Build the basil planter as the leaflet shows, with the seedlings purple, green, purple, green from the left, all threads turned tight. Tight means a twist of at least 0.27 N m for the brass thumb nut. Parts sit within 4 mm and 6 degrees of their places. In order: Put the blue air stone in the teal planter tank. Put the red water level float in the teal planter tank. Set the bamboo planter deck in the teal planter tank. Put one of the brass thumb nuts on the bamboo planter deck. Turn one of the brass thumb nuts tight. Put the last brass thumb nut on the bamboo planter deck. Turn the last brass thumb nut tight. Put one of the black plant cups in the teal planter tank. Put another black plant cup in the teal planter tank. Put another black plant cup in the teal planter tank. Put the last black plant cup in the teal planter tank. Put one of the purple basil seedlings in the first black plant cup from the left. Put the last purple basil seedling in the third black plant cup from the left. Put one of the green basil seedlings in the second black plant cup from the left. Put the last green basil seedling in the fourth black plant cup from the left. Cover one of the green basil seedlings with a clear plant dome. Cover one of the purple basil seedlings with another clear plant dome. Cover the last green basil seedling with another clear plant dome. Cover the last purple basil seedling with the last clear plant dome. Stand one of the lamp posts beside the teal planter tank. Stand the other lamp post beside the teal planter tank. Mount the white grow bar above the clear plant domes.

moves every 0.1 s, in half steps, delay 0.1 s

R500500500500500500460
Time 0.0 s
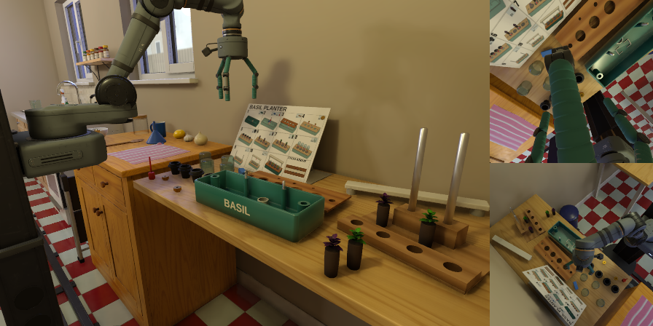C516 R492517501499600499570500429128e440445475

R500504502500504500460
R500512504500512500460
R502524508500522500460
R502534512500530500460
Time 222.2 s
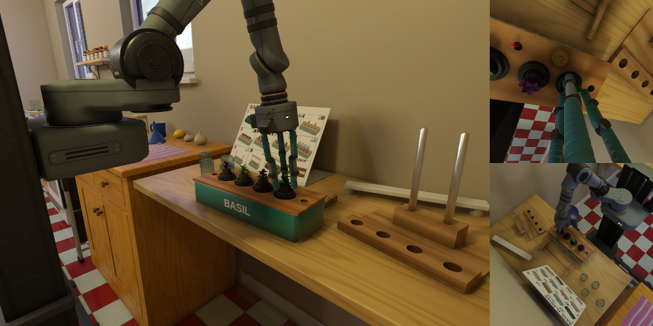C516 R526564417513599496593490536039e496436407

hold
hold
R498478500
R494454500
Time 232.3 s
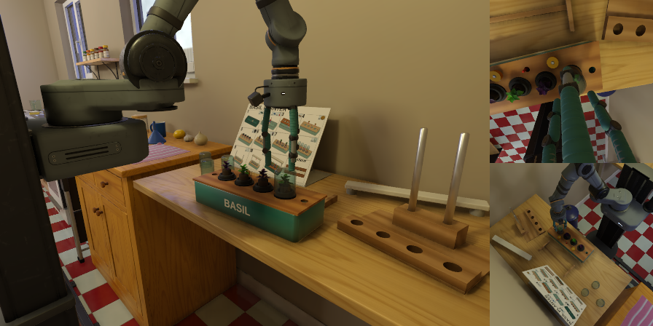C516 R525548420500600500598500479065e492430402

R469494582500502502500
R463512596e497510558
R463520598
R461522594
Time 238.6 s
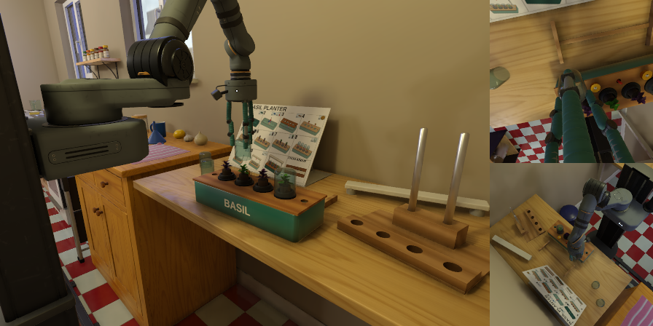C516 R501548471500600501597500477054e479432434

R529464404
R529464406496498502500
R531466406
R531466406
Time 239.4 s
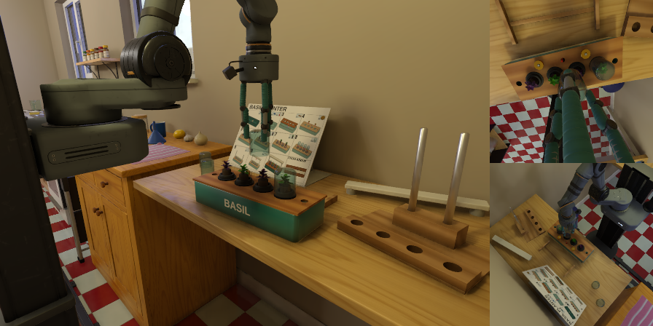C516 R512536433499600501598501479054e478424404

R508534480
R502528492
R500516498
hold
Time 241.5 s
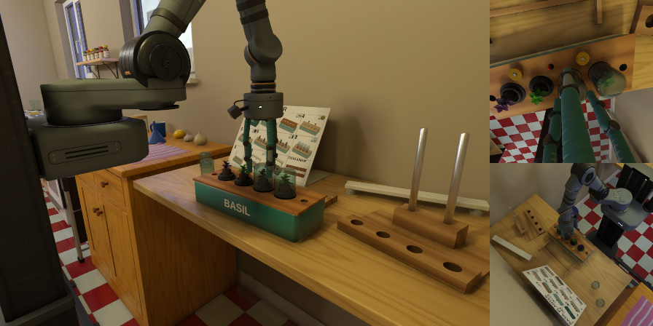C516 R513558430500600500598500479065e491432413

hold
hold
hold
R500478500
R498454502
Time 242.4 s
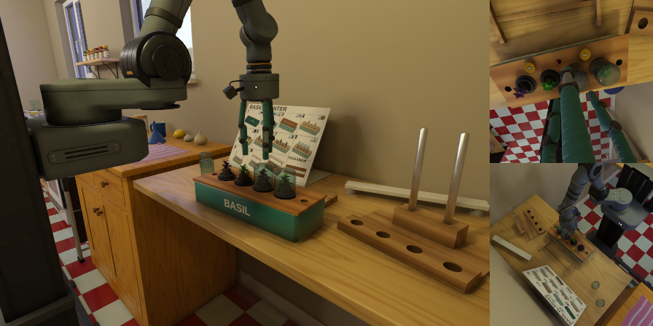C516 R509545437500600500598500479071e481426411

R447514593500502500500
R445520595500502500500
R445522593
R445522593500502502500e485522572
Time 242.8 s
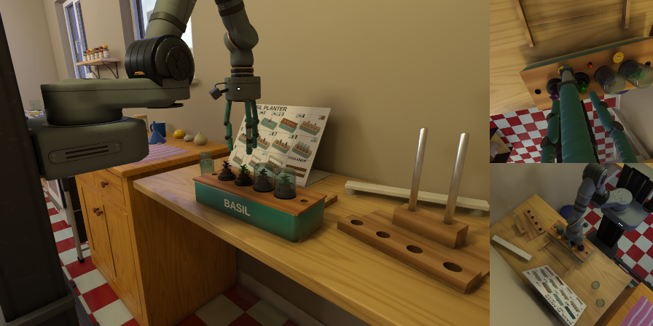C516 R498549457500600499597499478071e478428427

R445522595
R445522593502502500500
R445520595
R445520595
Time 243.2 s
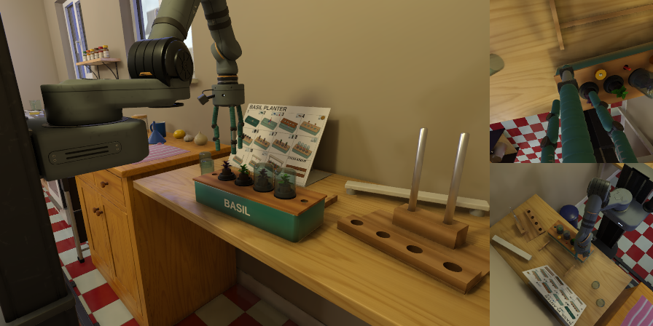C516 R488553475500600499597499476071e475432439

R445520593502502502500
R447522591
R447522593
R445520593502502500500
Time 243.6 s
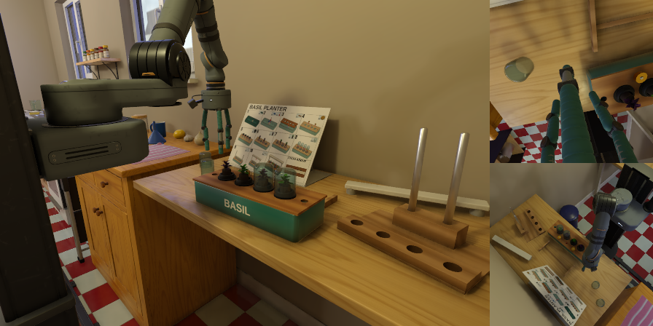C516 R475559497500600499597500475071e466440460

R445520593
R449522589
R457526577
R467530560502502500500
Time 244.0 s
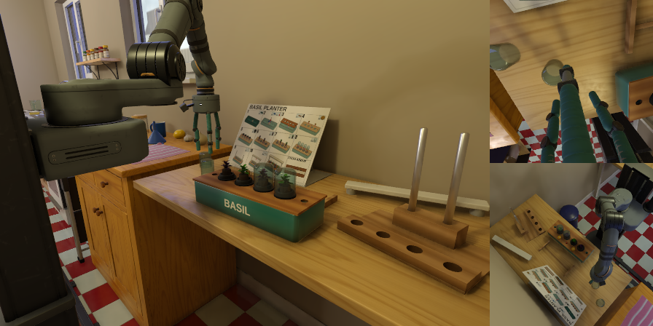C516 R464564516500600499597500474071e459449474

R480530534
R494526512
R500514502
hold
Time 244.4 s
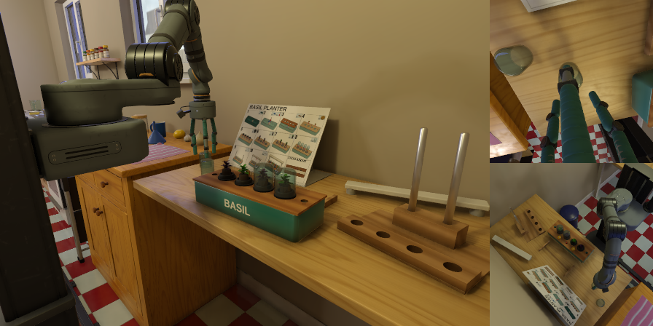C516 R461569521500600499596500473071e457454479

hold
R502514502
R504528504
R506538504
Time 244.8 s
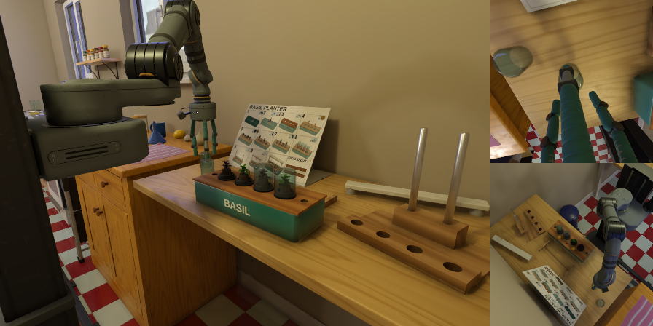C516 R462572521500600500596500473071e457456480

R504538502
R500530500
R500520500
R500510500
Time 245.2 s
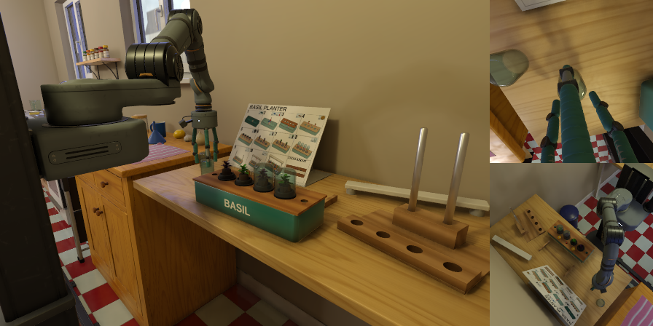C516 R462578522500600500596500473071e458460482

hold
hold
R500498500502500500481
hold
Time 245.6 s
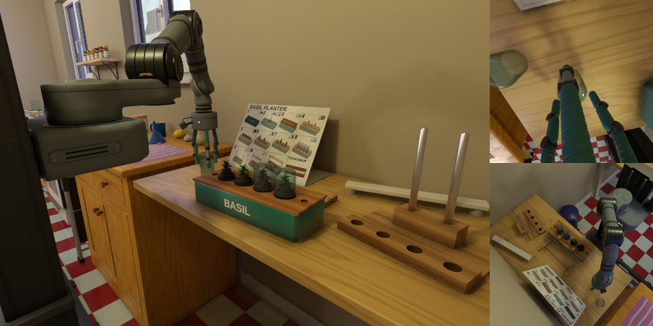C516 R462579522500600500596500473071e458461483

R500500500
hold
hold
hold
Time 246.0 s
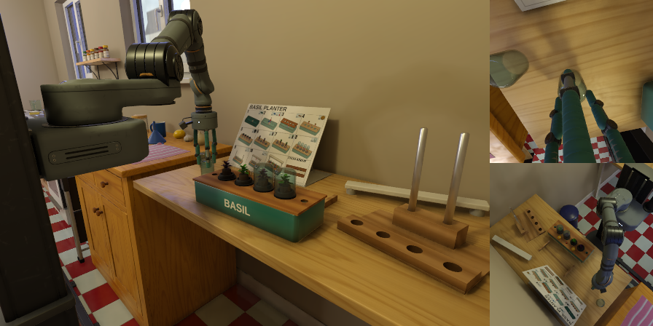C516 R462579522500600501596500473054e458460482

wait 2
R500478500
R500452496
R506424484
R514408470498498500500
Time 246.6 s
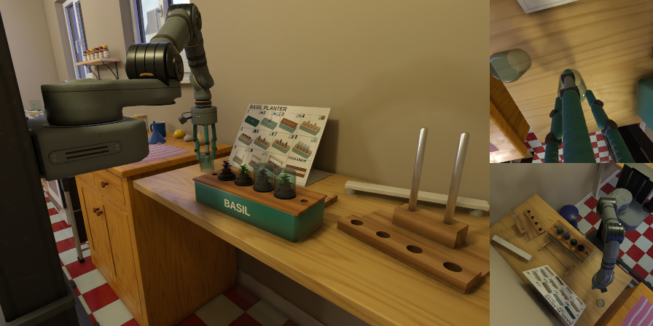C516 R463570520500600501596500473054e458454478

R525410450
R535426430
R543446413500498500500
R547460405
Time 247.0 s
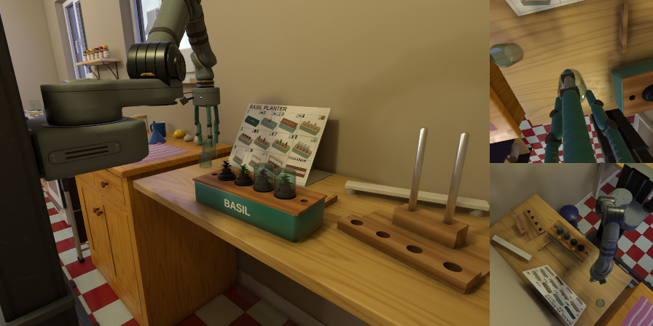C516 R468554509500600501597500474054e460442467

R549466401498498500500
R549468401
R547470403498498500500
R549472401
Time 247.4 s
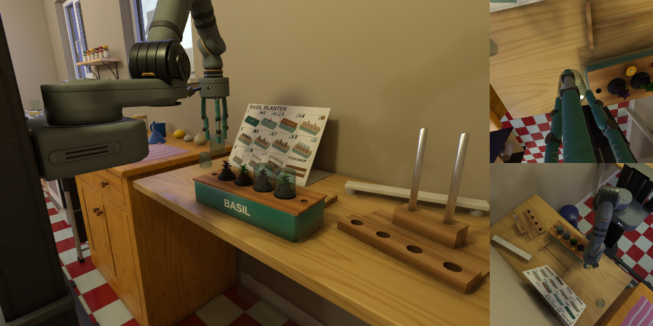C516 R478547488500600502597500476054e466432449

R549470401498498500500
R549470401
R547470403498498500500
R547470403
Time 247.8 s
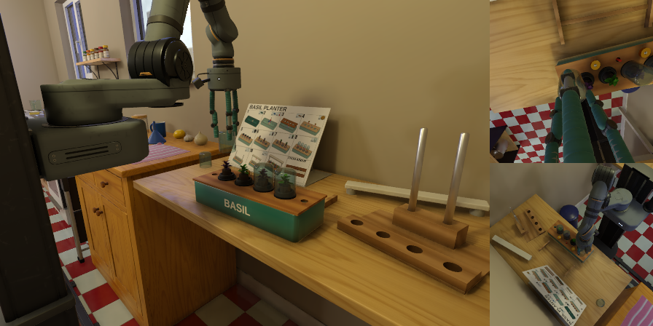C516 R489539464500600502597500477054e470425424

R547472405498498500500
R545480409
R535506428498498500500
R525530450
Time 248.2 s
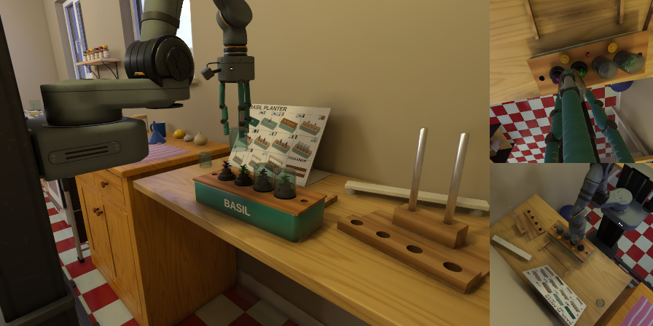C516 R498536445500600502598501479054e471422409

R514538476
R506530494
R500516500
R500504500
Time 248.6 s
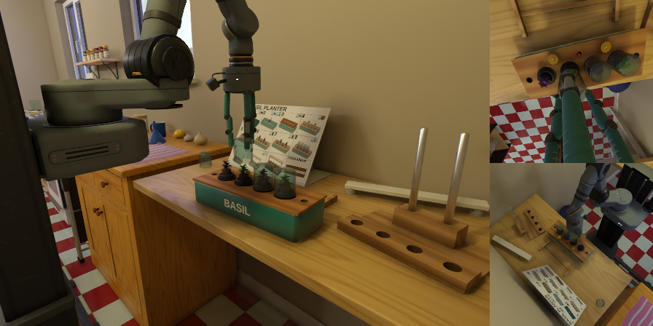C516 R500542442500600501598501479054e475424411

hold
R500500500
R500504500
R500522500
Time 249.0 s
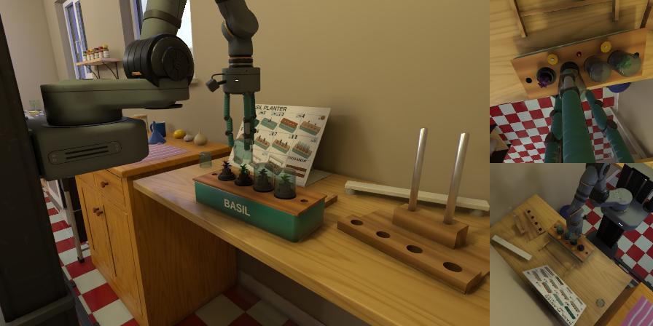C516 R500542442500600501598500479054e475424411

R502542500498500500500
R502556500
R502560500e534528534
R500548500
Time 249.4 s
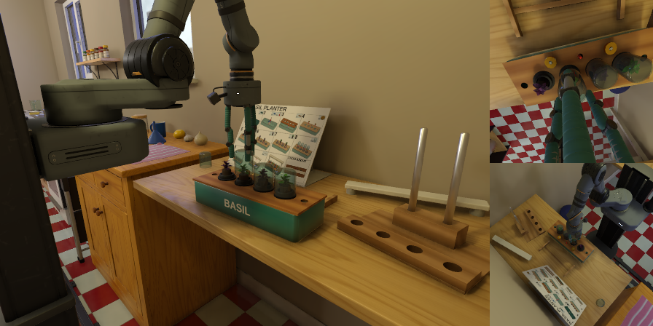C516 R500554442500600500598500479054e482428419

R500532498
hold
R500504500
hold
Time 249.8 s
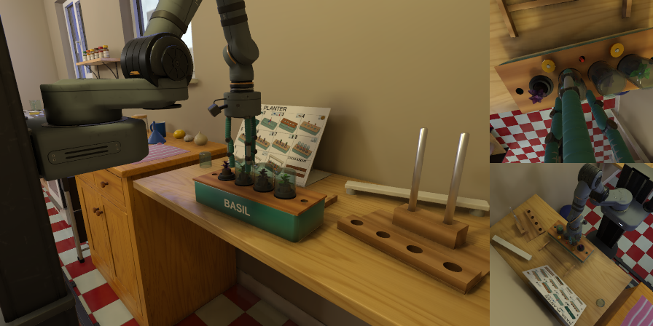C516 R500558442500600500598500479054e484431421

hold
R500500500
hold
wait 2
R500500500500500500510
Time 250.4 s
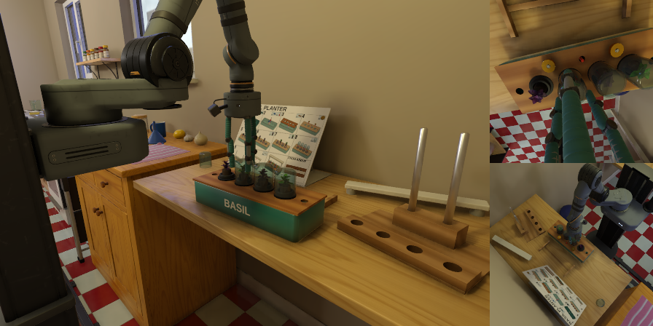C516 R500558442500600500598500479054e484431421

hold
hold
hold
hold
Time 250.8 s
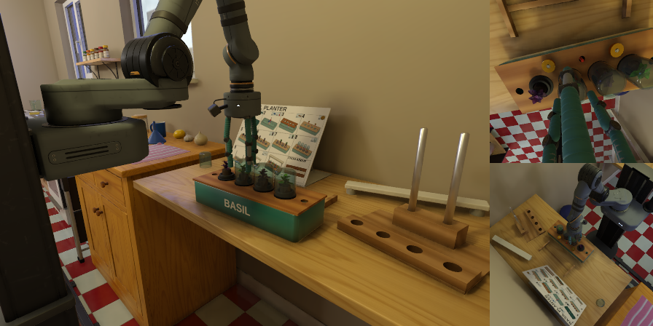C516 R500558442500600500598500479064e484431421

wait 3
R500480500
R498458504
R492442516
R484444534500500500507
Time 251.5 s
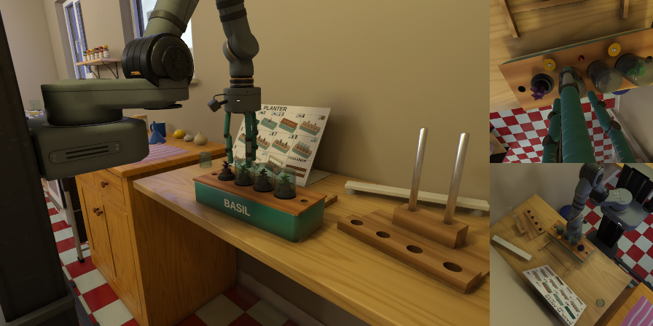C516 R500553442500600501598500479064e481428418

R475468562
R465498584500502502500
R459516597
R459522601500502500500
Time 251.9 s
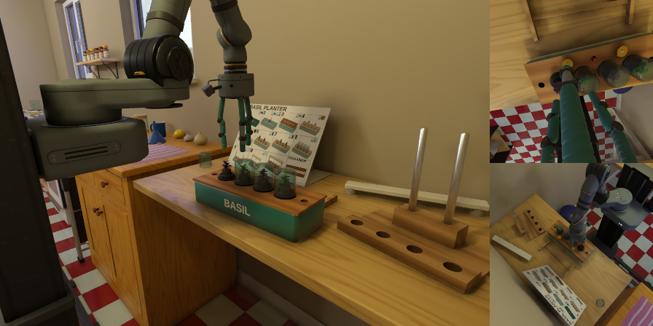C516 R495546454500600501598500479071e476426422

R459522599
R457524599
R459524597502502500500
R459522599
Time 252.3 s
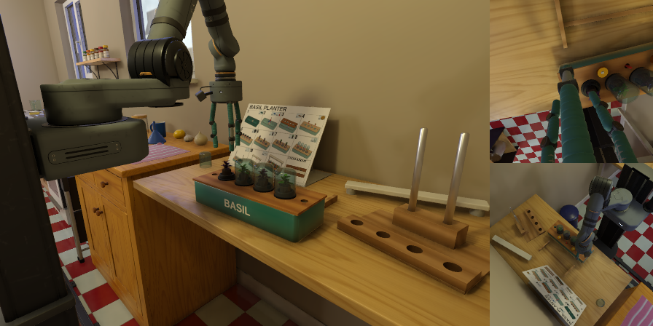C516 R486551476500600500597500478071e473431441

R459522599
R459522599502502500500
R459524599
R459524599
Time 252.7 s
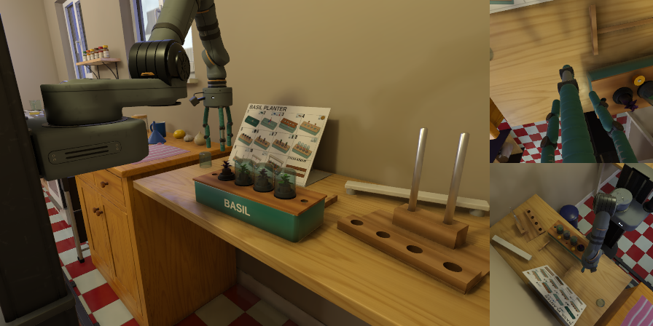C516 R478556497500600500597500476071e468439458

R459522599
R459522599502502500500
R459522599
R459524599
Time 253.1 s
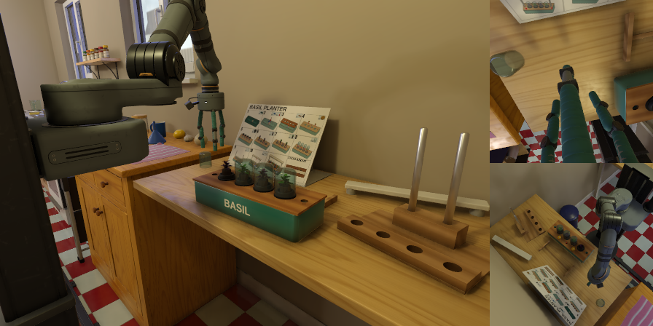C516 R469561518500600499597500475071e461449474

R459524599
R461522594502502500500
R465518584
R473516572
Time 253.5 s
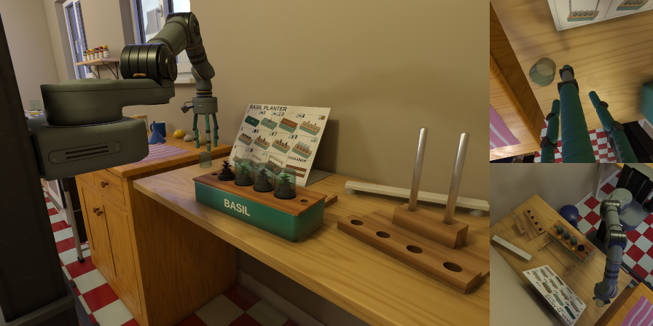C516 R460567542500600499596500474071e452467492

R483512552
R488506532
R496502516
hold
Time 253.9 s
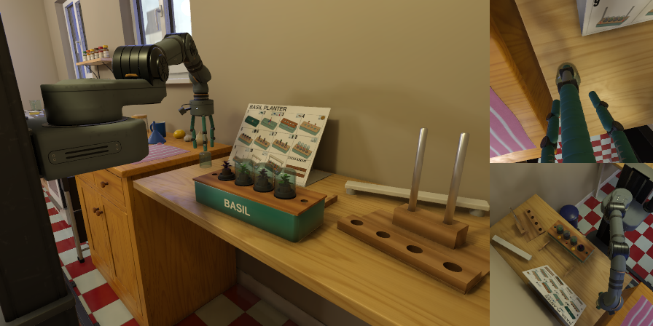C516 R456569551500600500596500474071e448475497

hold
hold
R500514502
R500528502
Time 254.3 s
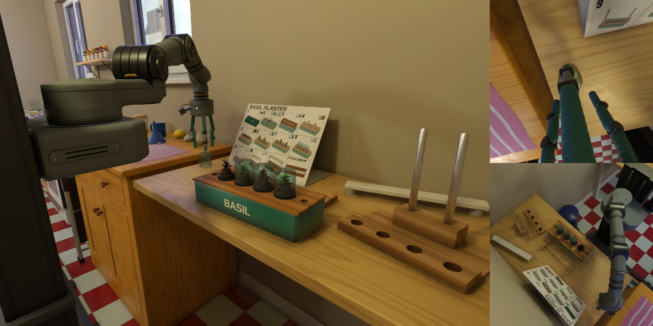C516 R456569552500600500596500474071e448476497

R500538502
R502538504
R502532502
R500520500
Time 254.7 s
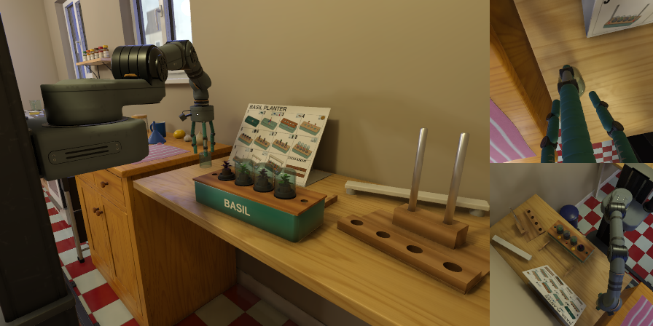C516 R456576552500600500596500474071e448480498

R500510500
hold
hold
R500498500500500500481
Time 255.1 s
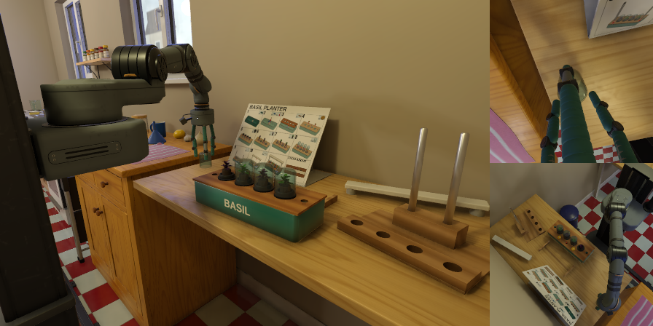C516 R456579552500600500596500474071e448482498

hold
R500500500
hold
hold
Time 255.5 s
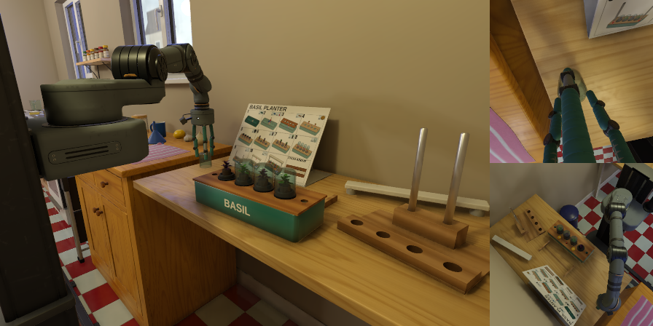C516 R456579552500600500596500474055e448482498

hold
hold
hold
R500480498
R502458494
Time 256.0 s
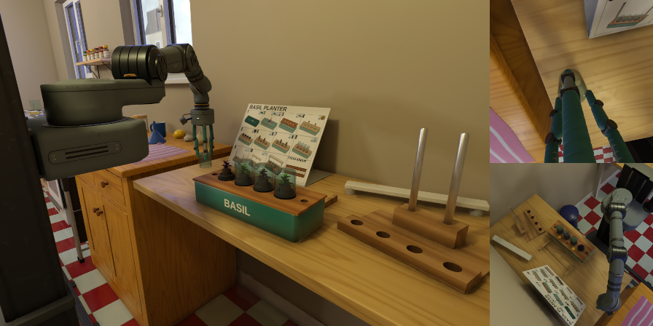C516 R456578552500600500596500474054e448480498

R510438474
R517432448
R525442422
R529460406498498500500
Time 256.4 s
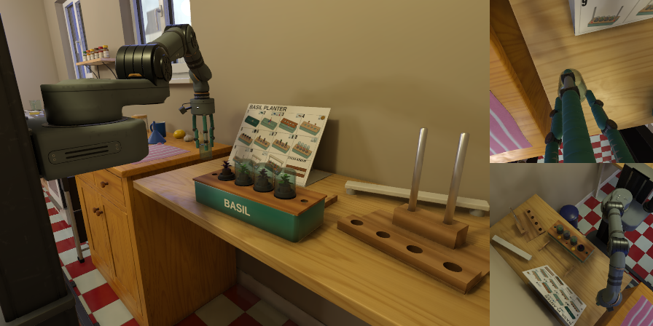C516 R459565542500600501596500474054e452463490

R531470402e533428430
R531470402e533438428
R533470400498498502500
R533470400
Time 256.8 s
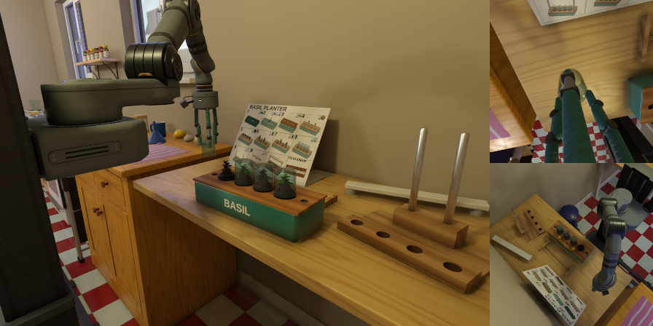C516 R465559523500600501597500475054e457451478

R531470402498498500500
R531470402
R531470404
R533470402
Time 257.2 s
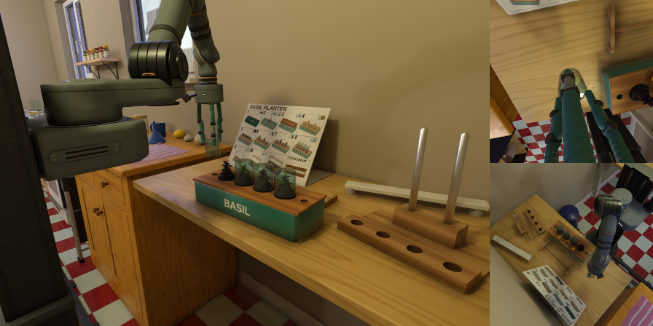C516 R472551499501600502597500476054e464436456

R533472402498498502500
R533472404
R533470404496498500500
R531470402496498500500
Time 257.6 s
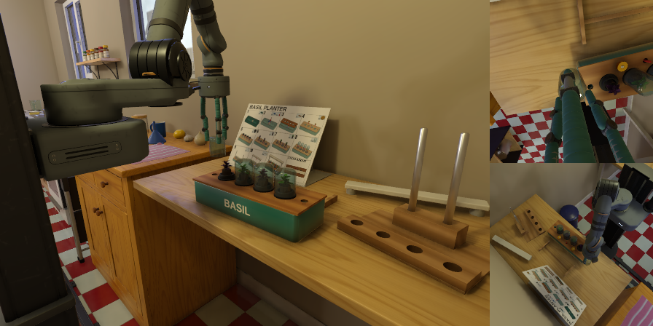C516 R478546481500600502597501477054e467430442

R531470404498498500500
R531474410498498500500
R525484424
R519498444
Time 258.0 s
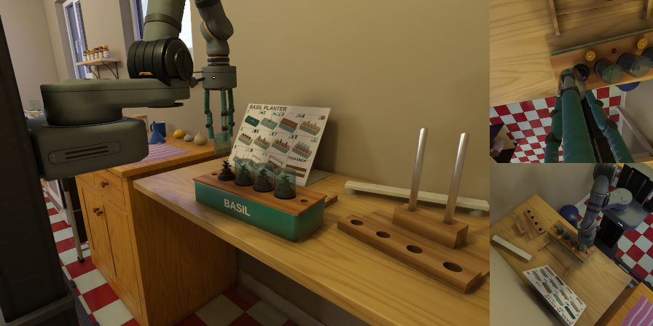C516 R485540459500600501598500479054e468423420

R512512468
R506520488
R502516498
hold
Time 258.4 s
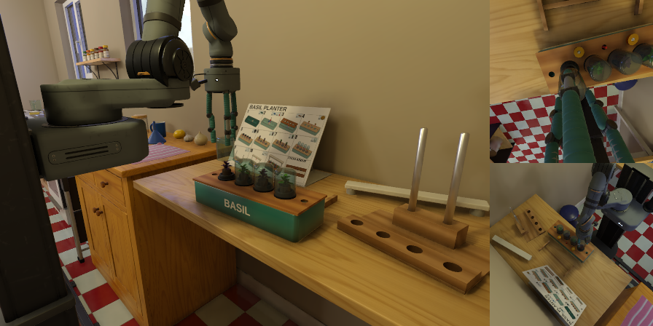C516 R486542454500600500598500479054e469423419

hold
hold
R504506502500498504500
R506516502500498508500
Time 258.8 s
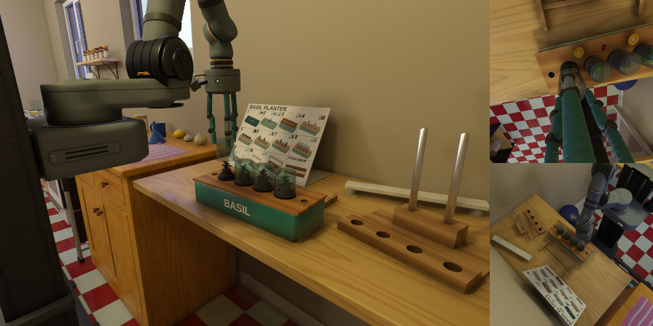C516 R486543454499600500598501479054e470424419

R506532502498500508500
R504546500
R502550500
R500546500
